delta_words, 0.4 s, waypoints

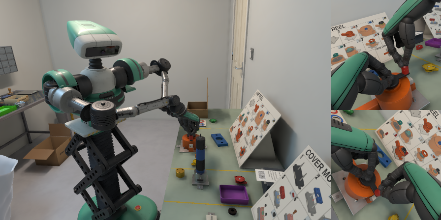R 107 509 1068, 1 100 1, 93 -1 37, 0, tips 14 43 125, 24 51 125, 6 51 124, -10 41 61, -22 40 55. L 104 530 1128, 22 81 -54, -86 42 28, 0, tips 16 -45 123, 25 -50 125, 8 -52 125, -10 -44 55, -22 -42 50. Base. Camera 621, -2 33 94, 100 5 0

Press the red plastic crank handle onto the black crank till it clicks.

R right 1 down 18 away 1 tipleft 1 open 1t502508498i499498499m500498500r500500500l500500500 L right 2 down 16 away 2 tipaway 1 tipleft 1t501494497i497504498m498507498r500502504l501501503 B500500500
